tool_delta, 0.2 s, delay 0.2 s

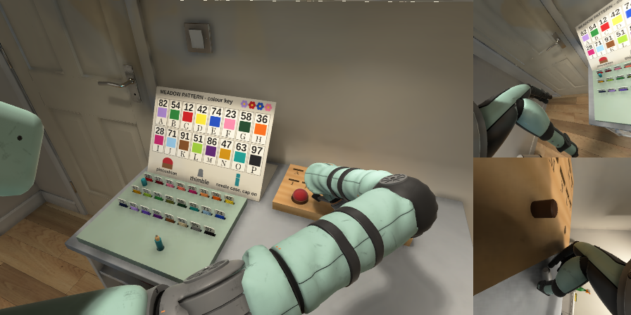R 295 625 460, 6 77 -64, 100 0 9, 18, tips 13 18 105, 13 61 106, 5 37 63. L -454 295 442, 0 100 0, 36 0 -93, 81, tips 13 10 103, 18 -89 104, 3 -90 105. Base. Camera 639, -3 59 81, 100 5 0

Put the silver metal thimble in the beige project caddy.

R501500502500500500493t500506500i500494500m499500500 L500500500
